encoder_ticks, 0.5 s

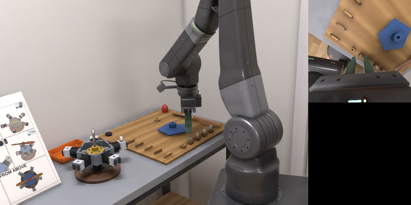R joints 30 19 117 1 45 -48, 292 -209 893, 0 1 -100, 29 -96 -1, 24. Torso joints 405. Base. Camera -26 988 1424, 32 -89 -33, -94 -32 -6
2393,2259,3377,2056,2559,1506,24,405,0,0,2048

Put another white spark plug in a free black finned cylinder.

2406,2272,3384,2048,2538,1498,24,405,0,0,2048
